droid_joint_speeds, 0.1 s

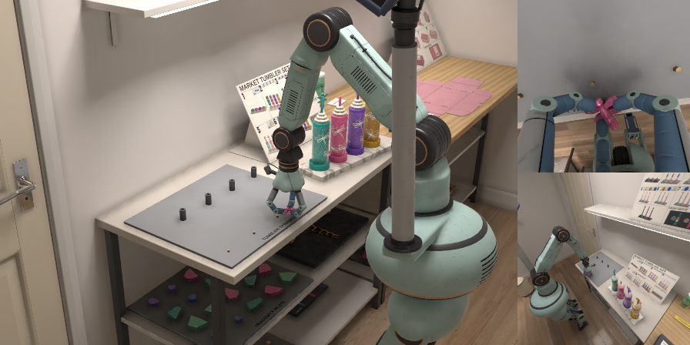R joints -1 38 124 1 14 130, 383 6 29, -1 0 -100, -65 -76 1, 26, tips 0 -20 131, 20 10 131, -18 9 131. Torso joints 312. Base. Camera -618 1521 1057, 53 -72 -44, -81 -59 0

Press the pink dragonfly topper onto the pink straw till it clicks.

[0.44, -0.44, 0.12, 0.97, 0.16, -0.71, 0.92, 0.000, 0.000, 0.000, 0.000, 0.000, 0.000, 0.000, 0.000, 0.000, 0.000, 0.000, 0.000, 0.00]
